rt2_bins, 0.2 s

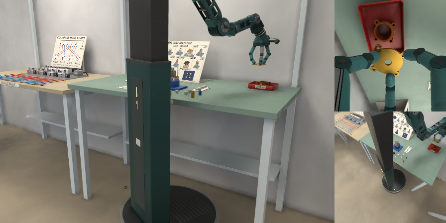R 631 15 1007, 0 0 -100, -98 21 0, 47, tips 0 -29 151, 30 17 152, -28 16 152. Base. Camera -715 -1142 1166, 50 82 -26, 85 -52 0

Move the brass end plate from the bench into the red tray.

0 139 114 136 129 128 133 199 128 128 128 128 128 128 128 128 128 128 128 128
